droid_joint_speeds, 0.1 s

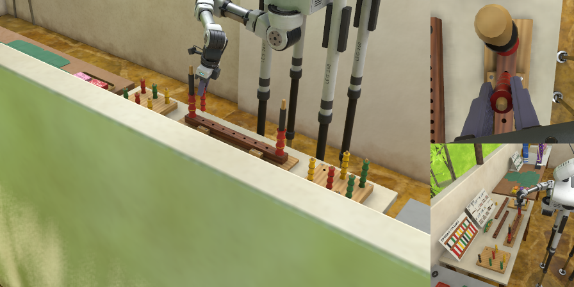R joints 92 99 -84 141 -92 95 -56, 538 -156 172, 7 -23 -97, -96 -26 0, 20. Torso joints 683. Base. Camera 1873 991 1139, -64 -52 -57, -63 78 0

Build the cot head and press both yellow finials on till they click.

[-0.02, -0.10, -0.29, 0.03, -0.28, -0.10, 0.04, 1.00, -0.001, 0.000, 0.000, 0.00]
